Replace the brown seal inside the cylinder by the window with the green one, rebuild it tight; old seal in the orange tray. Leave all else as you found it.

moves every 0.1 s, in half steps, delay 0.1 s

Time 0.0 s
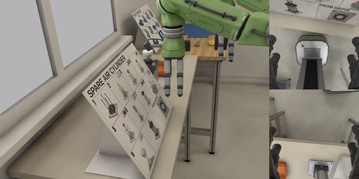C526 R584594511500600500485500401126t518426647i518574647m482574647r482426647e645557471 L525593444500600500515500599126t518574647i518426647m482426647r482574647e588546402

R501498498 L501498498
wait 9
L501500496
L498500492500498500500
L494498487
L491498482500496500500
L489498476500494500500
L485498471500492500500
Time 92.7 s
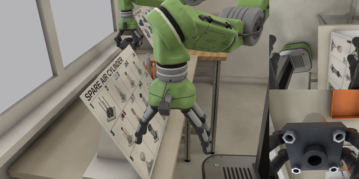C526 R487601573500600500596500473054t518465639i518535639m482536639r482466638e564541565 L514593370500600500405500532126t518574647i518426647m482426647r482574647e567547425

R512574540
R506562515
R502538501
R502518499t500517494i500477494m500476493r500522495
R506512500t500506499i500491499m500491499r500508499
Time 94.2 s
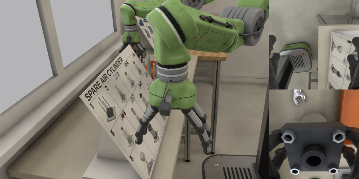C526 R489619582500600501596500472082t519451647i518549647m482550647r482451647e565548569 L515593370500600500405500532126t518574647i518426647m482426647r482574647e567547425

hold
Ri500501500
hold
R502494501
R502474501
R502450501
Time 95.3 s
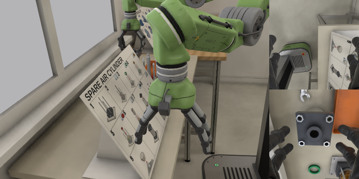C526 R489601580495600502597505477079t519453646i518548647m482549647r482452647e568544567 L514593370500600500405500532126t518574647i518426647m482426647r482574647e567547425

R516480439515456529500t500507492i500487486m500488485r500513486
R517484435519454532500t500504494i500496493m500493491r500504493
R516484433521454531500i500497494m500496494r500503495
R516484433525454530500i500498497m500498498r500502498
R516484433527456530500t500501498r500502498
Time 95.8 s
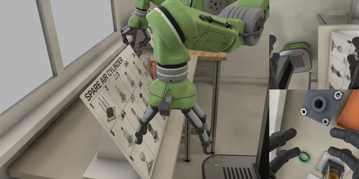C526 R492595565469595510594529516052t519465635i518533633m482532632r482467633e587552559 L515593370500600500405500532126t518574647i518426647m482426647r482574647e567547425

R518482432532458531500t500503496m500499499
R520482432534460530500t500503498i500498499r500502499
R520480430535460527500t500505500i500493498m500494498r500507498
R520480430537462527500t500501500i500499499m500498499r500501499
R520482430541464528500t500501498i500502500m500501500r500498500
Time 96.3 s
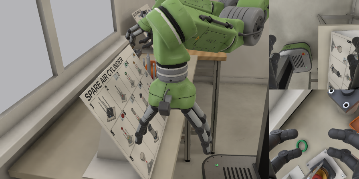C526 R495590547441579518571540558044t519469632i518529630m482529630r482471630e605558556 L515593370500600500405500532126t518574647i518426647m482426647r482574647e567547425

R521482429543466527500i500504501r500496501
R523482427545468527500t500500499
R523484427546472524500
R523484427546476524500
R522488431546478522500
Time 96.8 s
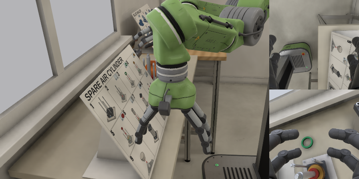C526 R500585529420555523542524588045t519469630i518530630m482530630r482470630e613561558 L515593370500600500405500532126t518574647i518426647m482426647r482574647e567547425

R520500445538482518500
R516522460529488515500
R509558479517494510500
R504590493
R502608501
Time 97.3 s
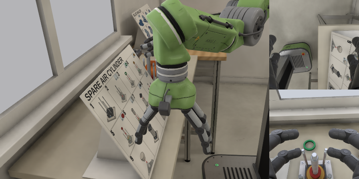C526 R503588516410534526528500596045t519469630i518531630m482530630r482469630e612563556 L515593370500600500405500532126t518574647i518426647m482426647r482574647e567547425

R502608501
R502592501
R504568501t500504500i500497500m500497500r500503500
R505536503t500507500i500495500m500495500r500505500
R503512503
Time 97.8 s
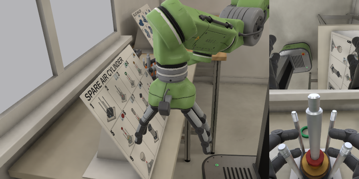C526 R503612515410534526528500596044t519470630i518530630m482530630r482470630e610568553 L514593370500600500405500532126t518574647i518426647m482426647r482574647e567547425

Ri500495500m500495500r500505500
Ri500495500m500495500r500505500
Rt500501500
Rt500502500i500497500m500501500r500499500
Rt500499500m500498499r500502499
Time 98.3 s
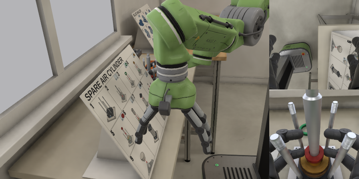C526 R503614516410534526527500596030t519477630i518523630m482523631r482476631e610568553 L515593370500600500405500532126t518574647i518426647m482426647r482574647e567547425

Rt500503498i500493497m500491496r500509496
R502500501t500507496i500487494m500484493r500516493
Rt500509496i500486493m500482492r500518492
Rt500504498i500492496m500485493r500515493
Rt500495504i500511506m500499501r500501502
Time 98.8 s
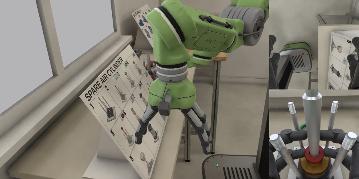C526 R503614516410534526528500596010t519485627i518511625m482522630r482478629e610568553 L514593370500600500405500532126t518574647i518426647m482426647r482574647e567547425

Rt500494504i500514506m500499501
Ri500513505
Ri500504501r500503500
Ri500499499m500496499r500503499
R501496502r500504499
R501476502m500495499
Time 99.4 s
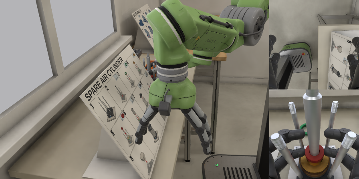C526 R503614515410534526527500596028t519479630i518523631m482524632r482477632e610568553 L515593370500600500405500532126t518574647i518426647m482426647r482574647e567547425

R501450502i500499500m500495498r500504498
R502420499m500495498
R502400501r500505498
R502390501m500494498
R502394501r500505498
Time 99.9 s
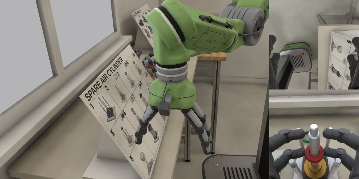C526 R503600515410534526527500596026t519479630i518521630m482523631r482477631e612566555 L515593370500600500405500532126t518574647i518426647m482426647r482574647e567547425

R506416500r500506498
R516446499500500500500m500493497
R533494499500498500500
R548538501501496502500r500507497
R560568499501494502500m500493497
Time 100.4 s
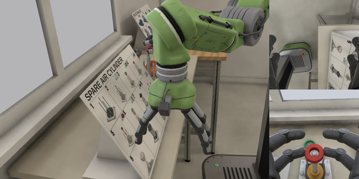C526 R508584515410535524526500597026t519479630i518521630m482522631r482477631e616563559 L514593370500600500405500532126t518574647i518426647m482426647r482574647e567547425

R564580498501494502500
R566586498500494500500
R566588498500494500500m500492496r500508497
R560592499
R552596500500496500500
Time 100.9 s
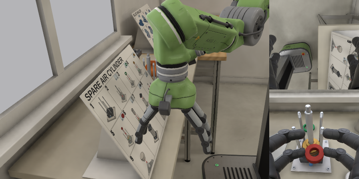C526 R522603514408534520521500598026t519479630i518521630m482522631r482478631e620565566 L515593370500600500405500532126t518574647i518426647m482426647r482574647e567547425

R537600500
R525600499499496498500m500491497
R513586501499498498500r500509497
R507566502
R502538501
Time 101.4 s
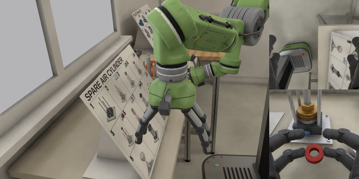C526 R531628514408534518519500598026t519479630i518521630m482522631r482478631e618570563 L515593370500600500405500532126t518574647i518426647m482426647r482574647e567547425

R502518501t500496500i500503500m500494496r500506497
R502506501t500491501i500509500m500500497r500499498
Rt500491501i500509500m500502497r500497498
Rm500504498r500496498
Rt500498500m500504500r500496499
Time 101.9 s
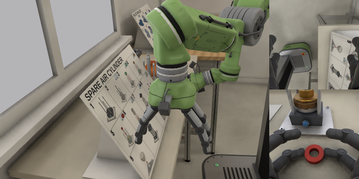C526 R531634514408534518519500598040t519471631i518528631m482524629r482476630e616570561 L515593370500600500405500532126t518574647i518426647m482426647r482574647e567547425

Rt500500499m500505502r500496501
Rm500504502r500496502
Rm500503502
hold
hold
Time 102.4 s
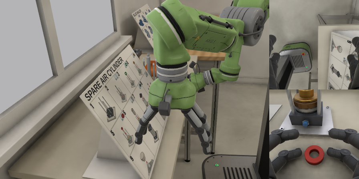C526 R531634514408534518519500598045t519470630i518531631m482530630r482470630e617570561 L515593370500600500405500532126t518574647i518426647m482426647r482574647e567547425

R501472502
R500442500r500499500
R494410500501500502500
R488394503502502506500t500504500i500497500m500497500r500503500
R474388503501504510500t500506500i500495500m500495500r500505500
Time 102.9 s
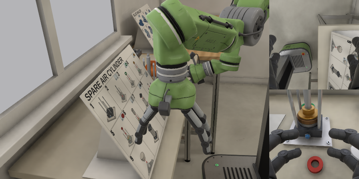C526 R530621513408534518519500598044t519470630i518530631m482530631r482469630e619569565 L515593370500600500405500532126t518574647i518426647m482426647r482574647e567547425

R459390503502504514500i500495500m500495500
R445396503503506518500t500503500i500495500m500495500r500505500
R435404504505508519500t500502500
R428408504506508521500t500497500i500499500m500499500r500501500
R429420506506506521500t500501499i500494498m500494498r500505498
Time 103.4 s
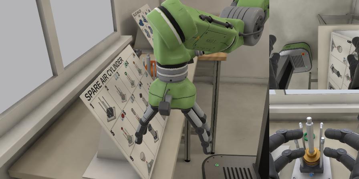C526 R517594514405522523523500597032t519476630i518524630m482523631r482476630e619566564 L515593370500600500405500532126t518574647i518426647m482426647r482574647e567547425

R439450505504506520500t500501500i500499500m500499500r500501500
R455488504502506516500t500503499i500497499m500497499r500503499
R476542503503502510500t500501501i500502501m500502501r500499501
R492584502
R503610503
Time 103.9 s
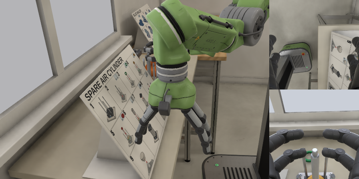C526 R504591515404509527528500596029t519477630i518522630m482521630r482478630e613567556 L515593370500600500405500532126t518574647i518426647m482426647r482574647e567547425

R503612503
R502598501m500501500
R502574501
R502542501
hold
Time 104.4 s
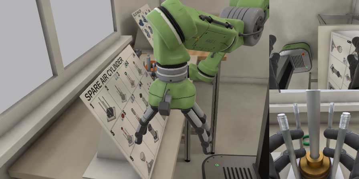C526 R504615515404508527527500596030t519477631i518523630m482523631r482477630e608570550 L514593370500600500405500532126t518574647i518426647m482426647r482574647e567547425

hold
hold
R502500501500530500500m500499500
R502502501500558500500
R501506498500552500500
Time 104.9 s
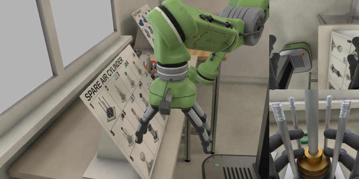C526 R504616516408508539539500592030t519477631i518523630m482523631r482476631e605570546 L515593370500600500405500532126t518574647i518426647m482426647r482574647e567547425

R504520499
R504522501499490498500
R506516507499460498500
R507514510499440498500r500497501
R504514507500426500500m500496499r500497500
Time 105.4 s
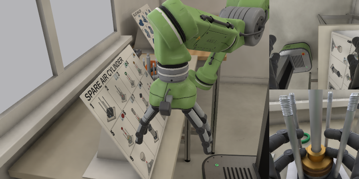C526 R504617515408508538538500592030t519477631i518523631m482525631r482478631e599568538 L515593370500600500405500532126t518574647i518426647m482426647r482574647e567547425

R504514505500426500500m500497500
R507514502502450499500
R507512502
R505498503
R503486503500506500500
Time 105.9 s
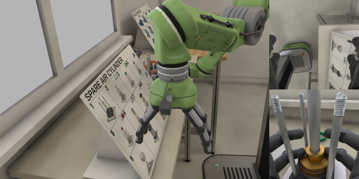C526 R504617514400509499499500600030t519477631i518523631m482524631r482477630e615571559 L515593370500600500405500532126t518574647i518426647m482426647r482574647e567547425

R501486502499534502500
R498490501499556502500
R492498502500546500500t500502499i500496499m500496499r500504499
R485500506t500505498i500493497m500492497r500508497
R487502512t500506497i500490496m500489495r500510496
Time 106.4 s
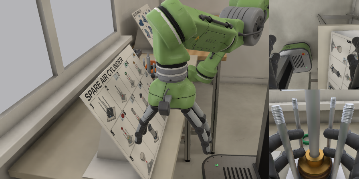C526 R503616516404508527527500596027t519478630i518521630m482521631r482478630e607570549 L514593370500600500405500532126t518574647i518426647m482426647r482574647e567547425

R501498512t500499500i500502501m500501500r500500501
R533498505m500504502r500498502
R553498495t500497502m500505502
R539500485i500502501
R509500479m500501500r500505498
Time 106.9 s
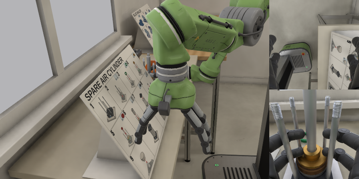C526 R507616516404509527527500596027t519479630i518521630m482522631r482474633e608570550 L514593370500600500405500532126t518574647i518426647m482426647r482574647e567547425

R470498488r500504498
R451498504m500499500r500502499
R464498519
R496498522m500495499r500499500
R535498515
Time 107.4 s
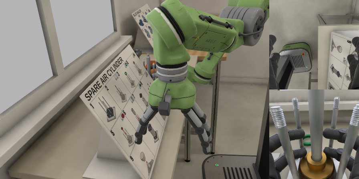C526 R501616516404509528528500596027t519479631i518521631m482523631r482479631e605570547 L514593370500600500405500532126t518574647i518426647m482426647r482574647e567547425

R554496499m500499500
R541498484r500503499
R509500479m500501500r500505498
R468498488r500504498
R449500504
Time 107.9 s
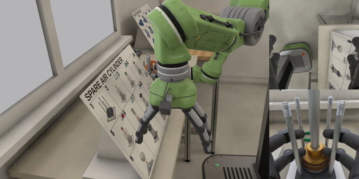C526 R507615514404508527528500596027t519479631i518521631m482523631r482478631e608570549 L515593370500600500405500532126t518574647i518426647m482426647r482574647e567547425

R464498519r500501500
R496496522m500496499r500499501
R535498515
R554498499m500499500
R539500485
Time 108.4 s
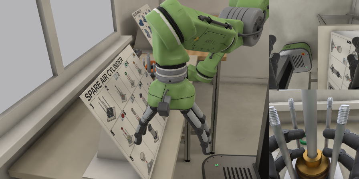C526 R505615516404509527527500596027t519479631i518521631m482522630r482474633e607570550 L514593370500600500405500532126t518574647i518426647m482426647r482574647e567547425

R507500479r500505497
R468498488r500504498
R451498504r500502499
R464498512
R489496513m500496499r500499500
